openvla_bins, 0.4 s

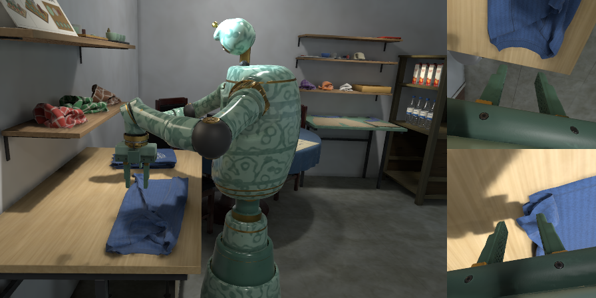R -424 78 1625, -6 97 25, 100 5 6, 42. L -256 102 1005, -5 96 27, 100 4 6, 41. Base. Camera 1397, 5 -96 -26

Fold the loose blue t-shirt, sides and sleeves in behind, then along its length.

124 159 130 128 128 128 88 128 128 128 128 128 128 95 128 128 128
